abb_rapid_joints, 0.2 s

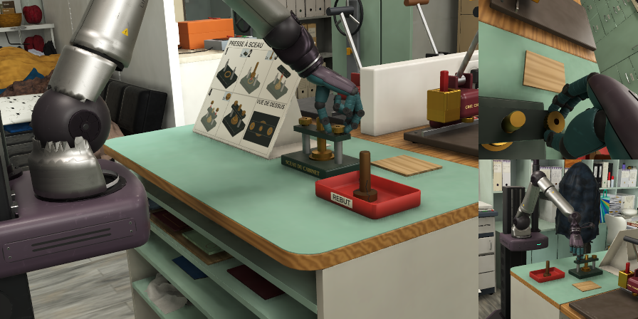R joints -12 31 9 94 -51 36 77, 612 118 105, -1 0 -100, 93 -38 -1, 21, tips 15 28 124, 24 64 125, 6 65 125, -10 42 56, -22 42 51. Torso joints 621. Camera -53 -908 382, 38 89 -27, 91 -41 -7
MoveAbsJ [-11.6,31.2,8.9,94.3,-50.6,36.2,77.4], vmax, fine, tool0;
g_MoveTo 21.3;
Set_thumb [15.1,28.0,124.2];
Set_index [24.1,64.1,125.4];
Set_middle [6.3,64.5,125.1];
Set_ring [-10.0,42.3,56.1];
Set_little [-21.8,41.7,50.8];
Set_torso [621.5];

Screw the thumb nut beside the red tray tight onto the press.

MoveAbsJ [-20.3,35.7,3.1,86.5,-47.0,53.8,96.7], vmax, fine, tool0;
g_MoveTo 6.1;
Set_thumb [19.4,55.8,114.1];
Set_index [22.0,50.3,120.5];
Set_middle [5.5,51.9,119.5];
Set_ring [-10.1,42.5,56.0];
Set_little [-21.1,40.9,51.5];
